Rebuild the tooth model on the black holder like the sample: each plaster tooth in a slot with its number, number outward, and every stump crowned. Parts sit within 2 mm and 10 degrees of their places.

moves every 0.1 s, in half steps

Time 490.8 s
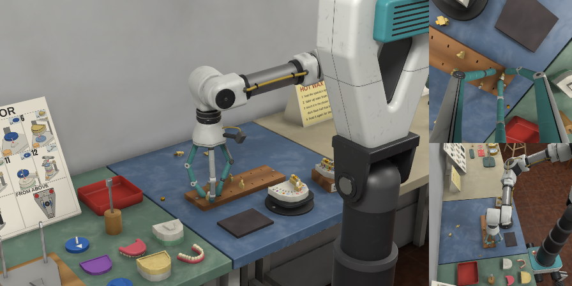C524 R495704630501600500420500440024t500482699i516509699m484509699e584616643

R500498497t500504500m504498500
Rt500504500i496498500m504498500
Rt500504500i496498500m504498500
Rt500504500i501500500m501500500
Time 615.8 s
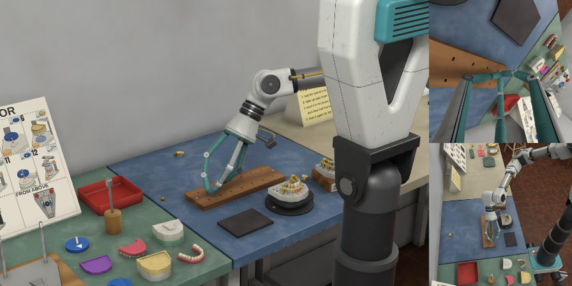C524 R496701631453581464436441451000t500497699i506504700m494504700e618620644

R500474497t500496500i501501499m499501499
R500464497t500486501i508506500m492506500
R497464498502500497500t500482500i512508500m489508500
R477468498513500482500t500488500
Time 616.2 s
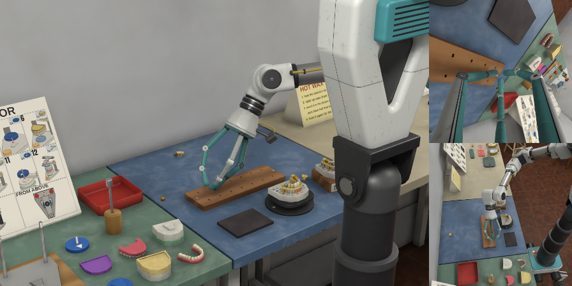C524 R496696631454581465436442450021t500483699i514509700m486509699e619618645

R454472501527500463500i505502500m495502500
R434476501540500450500i501500500m499500500
R426480502546500445500i500499500m500499500
R426480502547500443500t500501500i499499500
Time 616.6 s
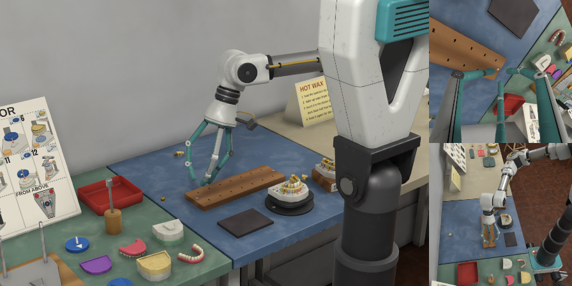C524 R489694633475595480425467442030t500479699i518511700m482511699e598614647

R432482501545500446500
R452484501534500461500i499499500m501499500
hold
hold
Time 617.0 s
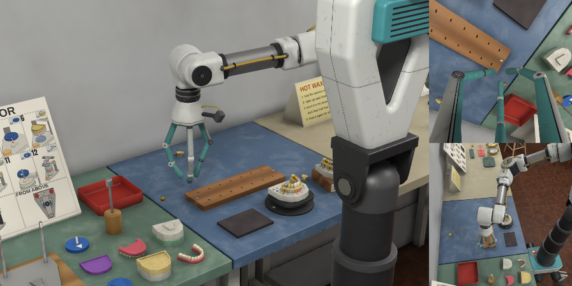C524 R481692635499600499421499439027t500480699i517510699m483510699e574609643

R502496501
hold
hold
hold
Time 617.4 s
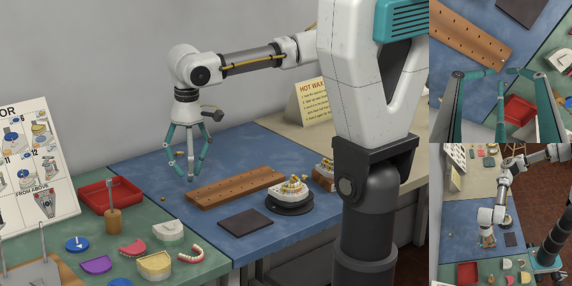C524 R482692635500600500421500439027t500480699i517510699m483510699e573609643

hold
hold
R500486497
R500474497
R500464497
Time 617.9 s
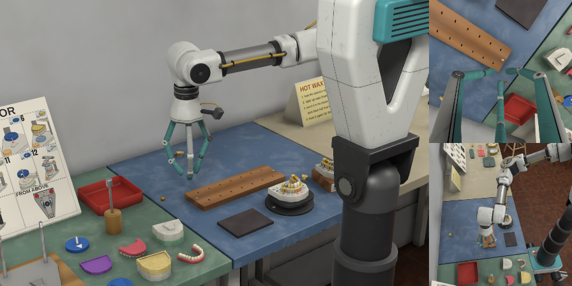C524 R482690635500600500421500439027t500480699i517510699m483510699e573608643

R498460496
R484458501e484474505
R471454508
R460452513
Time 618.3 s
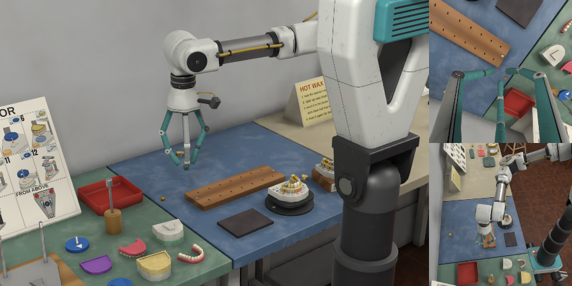C524 R479683636500600500421500439027t500480699i517510699m483510699e571605644

R458454513
R468466509
hold
hold
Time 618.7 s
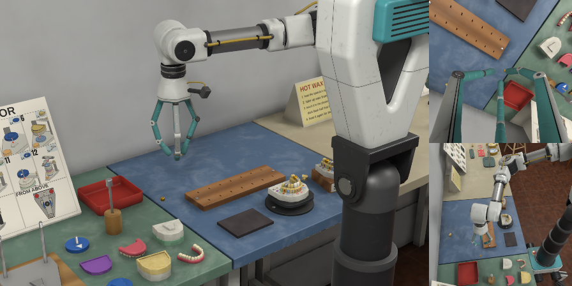C524 R474678638500600500421500439027t500480699i517510699m483510699e566601644

hold
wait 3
R518494503t500499500
R540492510501498498500t500503499i494497498m505497498
R573498522501494498500t500501500i498499500m501499500
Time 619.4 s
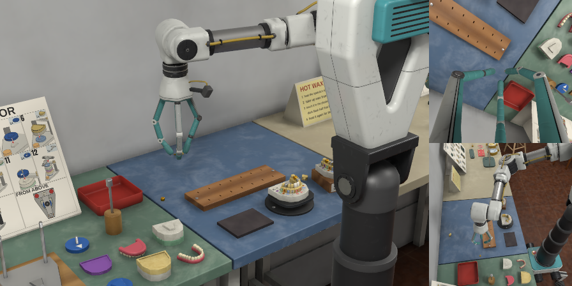C524 R477678639500600500421500439025t500480699i516509699m484509699e569601645

R600510530500492500500i499499500m501499500
R620520537500490500500t500504499i495497498m506497498
R630528540500490500500t500499500i501500500m499501500
R635532540498490499500t500502500i497498500m503498500e629502531
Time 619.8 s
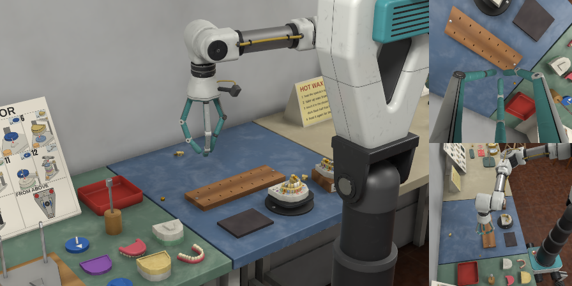C524 R495680644499600501424500435017t500483698i512507698m488507698e587603651

R635534540498490499500t500499501i503502502m497502502
R632536541498490499500t500501500i499499500m501499500
R632536541500490500500t500500501i503502501m497501501
R632536541501490498500
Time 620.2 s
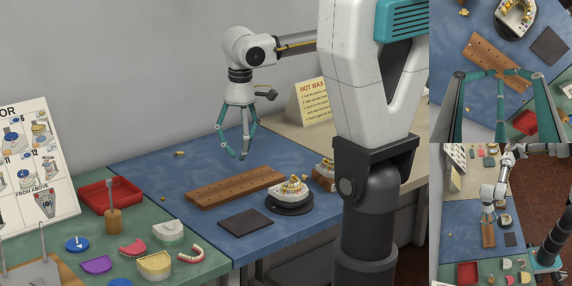C524 R517687651499600500428500431019t500483699i513508699m487507699e608603654

R633536539501490498500
R633538539501490498500
R632540541500492500500
R627540540498492499500
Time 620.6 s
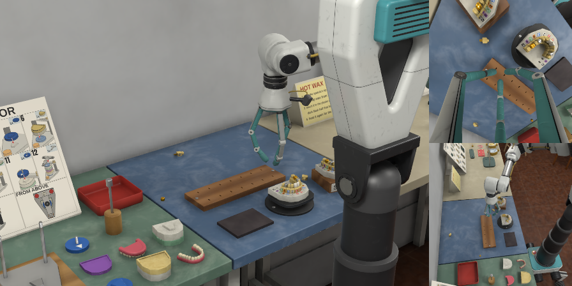C524 R539693658500600501432500427022t500483700i515509700m485508700e629601652

R620542537498492499500e596476482
R597540530500492500500
R572538521
R542526511501496498500
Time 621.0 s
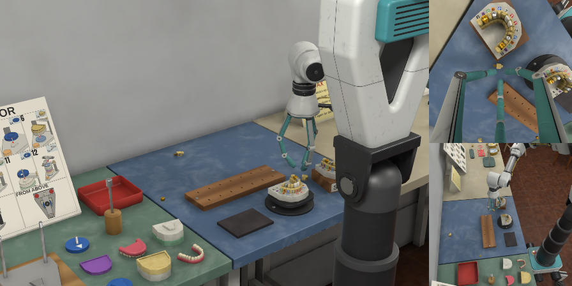C524 R556701664500600500435500424022t500483700i515509700m485508700e642598649

hold
hold
hold
hold
hold
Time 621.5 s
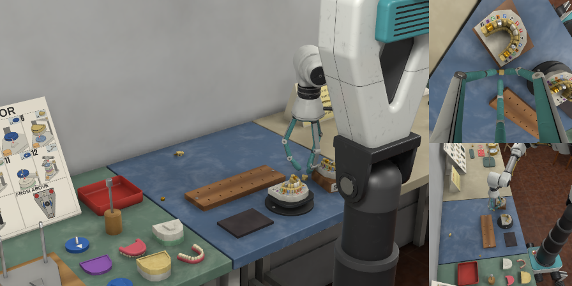C524 R559702665500600500436500423022t500483700i515509700m485508700e643598648

R500498497
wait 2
R500502497t500502499i497498499m503499499
R498504496t500506498i492495497m508496497
R499510494t500501500i499499500m502500500
R499514494t500503499i496498499m504498499
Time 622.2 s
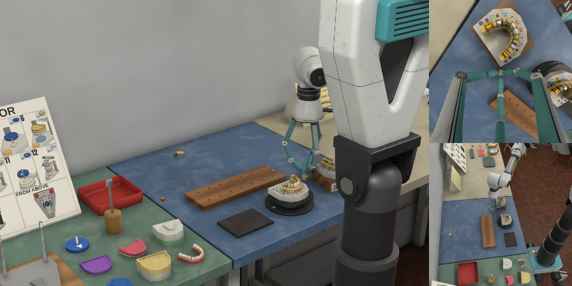C524 R559704664500600500436500423013t500486699i511506699m489506698e643599648

R499518494t500499501i502502501m498501501
R498520496t500502500i497499500m502498500
R498518496t500499501i503501501m497501501
R500514497
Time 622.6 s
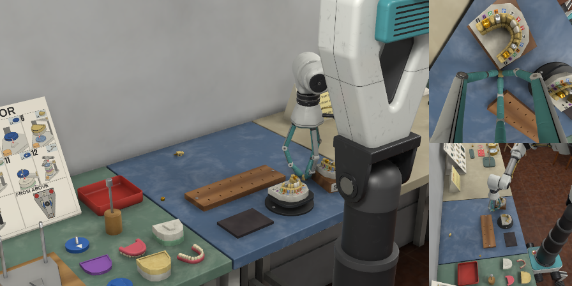C524 R558707664500600500436500423012t500487699i510506698m489506699e642601648

R500508497
R500506497
R495502494i501501501
R490498490
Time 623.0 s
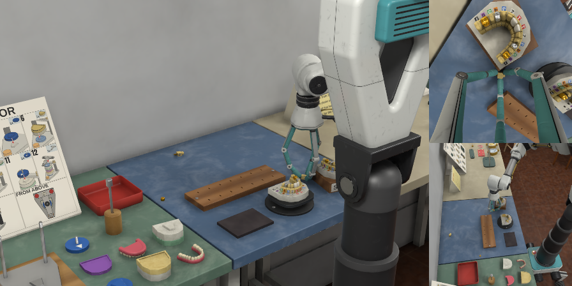C524 R558708664500600500436500423016t500486699i513507700m488507699e642601648

R485498486
R482498484
R482498484
R485498486
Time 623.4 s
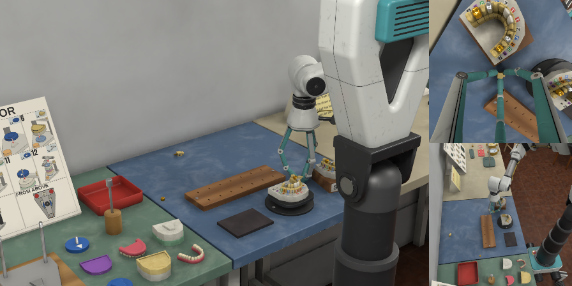C524 R555708662500600500436500423016t500486699i513508700m488507699e640602648

R490498490
Rt500496500i502501499m497502500
Rt500493500i504502499m495503500
Ri504502500
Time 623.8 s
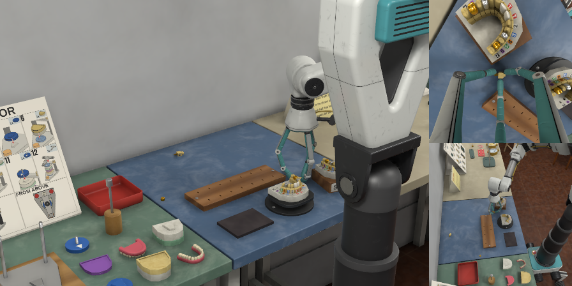C524 R554708661500600500436500423025t500480699i516509699m484509699e639603648

Rt500498500
Rt500501500
hold
R500496497
R500490497
R500484497
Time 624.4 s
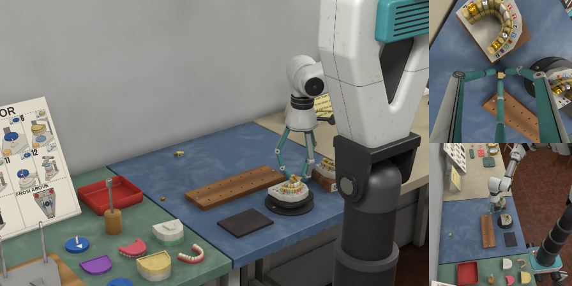C524 R554708661500600500436500423027t500480699i517510699m483510699e639603648

R500480497
R500476497
R500476497
R498478499
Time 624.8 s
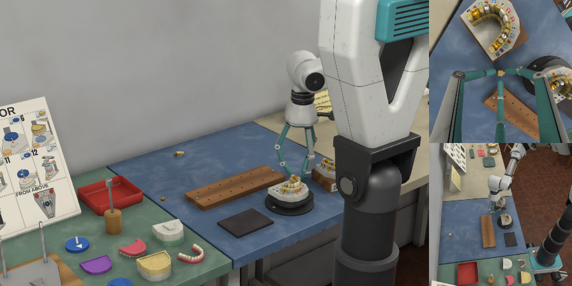C524 R554704661500600500436500423027t500480699i517510699m483510699e640601648

hold
R500490497
hold
hold
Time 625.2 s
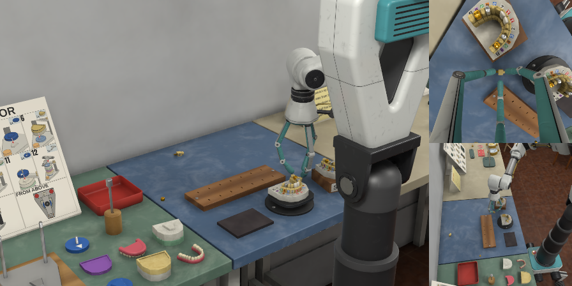C524 R554703661500600500436500423027t500480699i517510699m483510699e640601649

hold
R499494494518490496500
R499490492536478492500
R497492488558464483500
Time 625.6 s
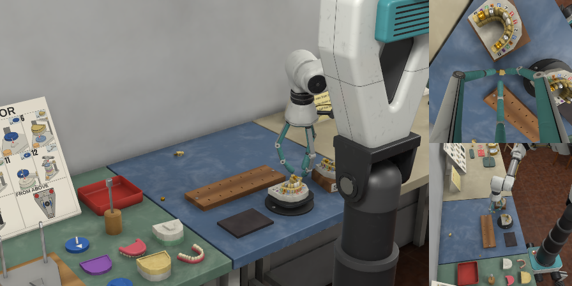C524 R555702661503599512442511420027t500480699i517510699m483510699e640601649

R497494488572458474500
R494500485581454465500e426556495
R494504485583454462500
R494510488576460462500
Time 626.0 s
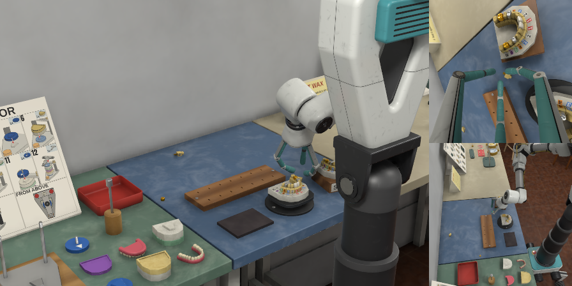C524 R555702663513583554469555422027t500480699i517510699m483510699e629610648

R496512489562470467500
R496508492541482478500
R498504496521490488500
hold
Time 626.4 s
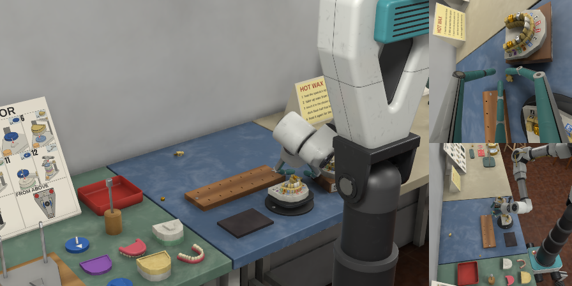C524 R555703663515567572485574434027t500480699i517510699m483510699e619618645

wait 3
R500498497
hold
hold
R499508492500502500500
R496518485
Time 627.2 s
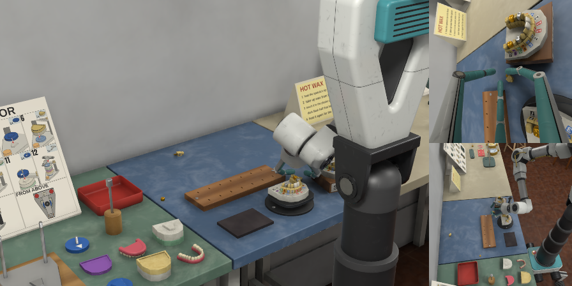C524 R555703663516567573486574435027t500480699i517510699m483510699e618618645

R496524482
R498524483500502500500
R498518486
R499514492
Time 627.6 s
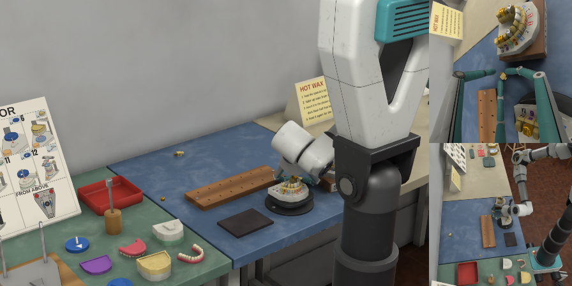C524 R554707661516567572485574435026t500480699i517509699m483510699e616621643

hold
Rm500502501
Ri500504501
Rt500503500i497502501m501502501
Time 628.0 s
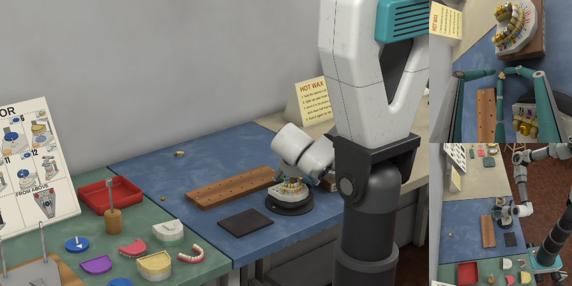C524 R554708660517567572485574435025t500480699i518507699m483507699e616621643

Rt500505500i495501501m504501501
Rt500505500m504500501
Rt500505500i495500500m504500500
Rt500505500i495500500m505500500
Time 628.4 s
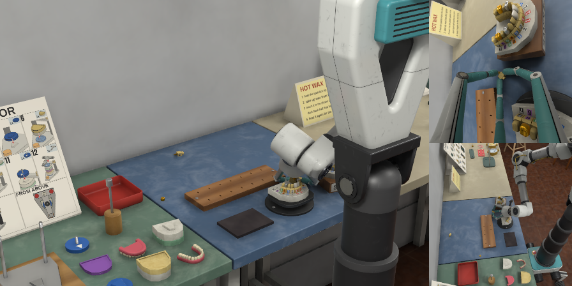C524 R554708660516567572485574435014t500488699i513505699m487505699e616621643

Rt500505500i499502500m501502500
Rt500505500
Rt500505500
Rt500505500
Rt500501500i497501500m502501500
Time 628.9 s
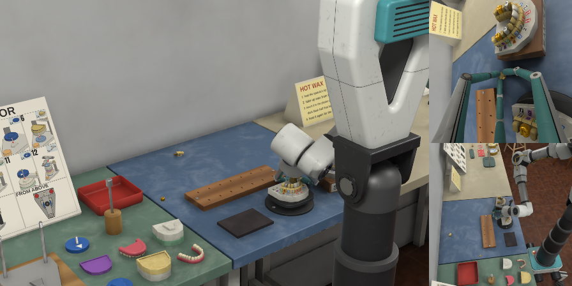C524 R554708661516567572485574435008t500495699i512505699m488505699e616621643

Rt500504498i492497498m508498498
Rt500508496i487495496m513495496
Rm512495496
hold
Rt500505498m512496496
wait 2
R501496498
R501492498
R501488498
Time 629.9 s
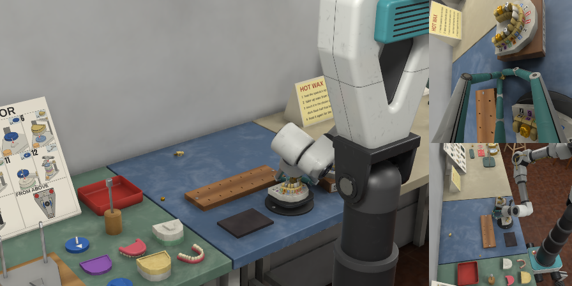C524 R554708661516567572485574435006t500497698i511504699m488505699e616621643

R500480497
R495466496499500502500t500503499i487496495m513496495
R488450493495502506500
R468434483480508520500e523462522
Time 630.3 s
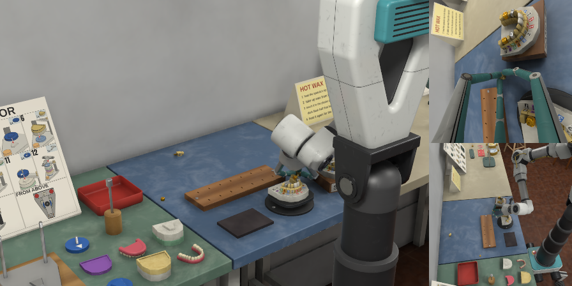C524 R553702660515569571483573433006t500497698i511504699m488505699e618619644

R443426473464512535500i488497495m512497496
R419430462447518548500
R402444454438522553500i487497496m513497496
R391458449431526553500i487497496
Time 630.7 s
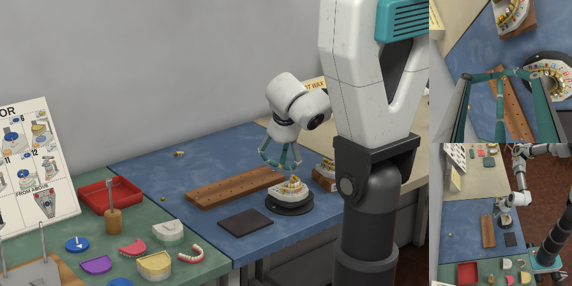C524 R539694653501588547460543420006t500497698i511505699m488505699e622613647

R387468448428526553500
R384476448425528551500t500502500
R384482448421530549500
R384492448419530545500i486497495
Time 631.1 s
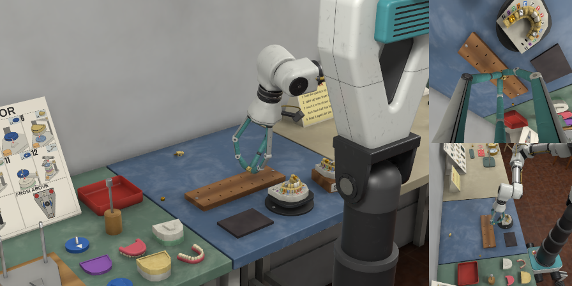C524 R519691642478597509440494420006t500497698i511505699m488505699e624612648

R384502448417530541500e492514494
R392522454418528536500
R405542459424524531500
R434556471443518523500
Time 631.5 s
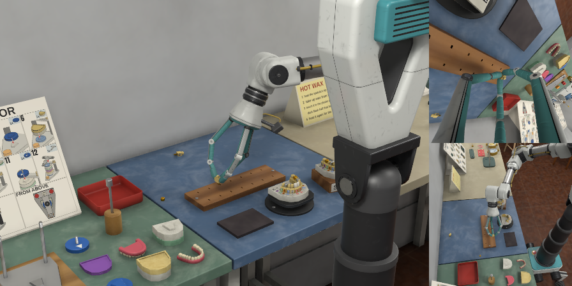C524 R500694633458586472435450442006t500497698i511505699m488505699e621615646

R460558483465512514500m514497495
R483542490
Ri487498495
hold
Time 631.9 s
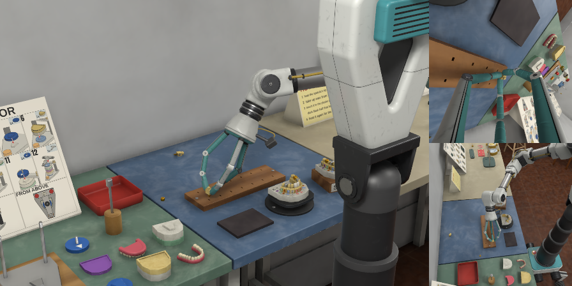C524 R496701631453581464436441451006t500497698i511505699m488506699e618620644

hold
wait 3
R500500497
R498500499503498500500
R498504499
